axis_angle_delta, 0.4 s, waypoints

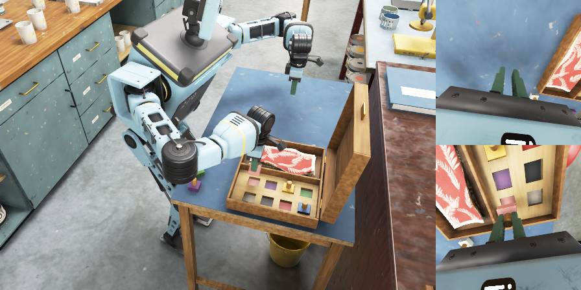R 447 -137 106, -1 0 -100, 25 -97 0, 16. L 415 278 177, 0 0 -100, 26 -97 0, 16. Base. Camera 782 -949 996, -38 63 -67, 86 51 0

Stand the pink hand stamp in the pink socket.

right position: 0.2 0.0 -3.5; rotation: 0.45 -0.77 0.44 0.5; gripper: 1.1
left position: 0.0 0.0 0.0
base: 0.0 0.0 0.0
